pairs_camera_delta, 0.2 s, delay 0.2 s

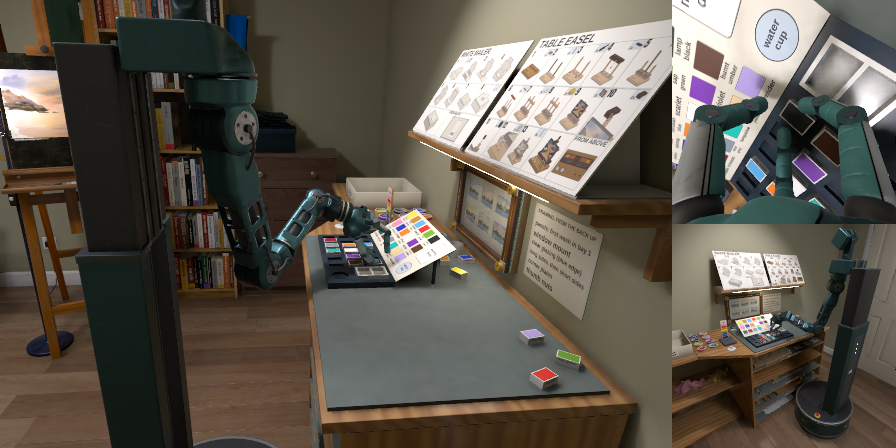R 121 89 1232, 51 79 33, -85 52 9, 40, tips 0 -30 152, 24 14 152, -24 14 152. Base. Camera 1361, 3 -95 -32

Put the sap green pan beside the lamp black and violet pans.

position x=+37 y=-32 z=-60 rotation rx=+12.5 ry=+7.9 rz=+0.5 grip=+3 thumb thumb_x=+0 thumb_y=+0 thumb_z=+0 index index_x=+3 index_y=+2 index_z=+0 middle middle_x=-1 middle_y=+1 middle_z=+0 | base forward=+0 left=+0 turn_left=+0.0
